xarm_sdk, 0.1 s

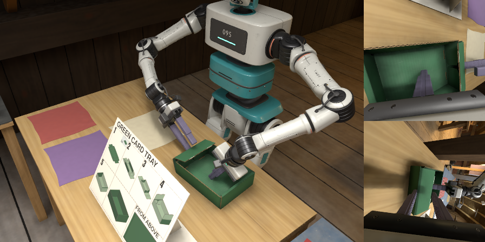R 427 121 89, -4 84 -54, -3 54 84, 50. L 420 251 16, 3 -50 -87, 5 -87 50, 0. Base. Camera 1053 871 920, -50 -64 -59, -79 62 0
right.set_servo_cartesian([427.5, 121.0, 89.4, 122.8, 0.1, -176.9])
right.set_gripper_position(332)
left.set_servo_cartesian([420.3, 251.4, 15.6, 150.1, -0.3, 3.3])
left.set_gripper_position(0)
base.move(0.0, 0.0, 0.0)

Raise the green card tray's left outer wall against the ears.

right.set_servo_cartesian([427.1, 126.6, 77.3, 123.6, 0.1, -176.9])
right.set_gripper_position(344)
left.set_servo_cartesian([417.6, 246.8, 3.0, 150.0, 0.3, 2.8])
left.set_gripper_position(1)
base.move(0.0, -0.1, 0.0)
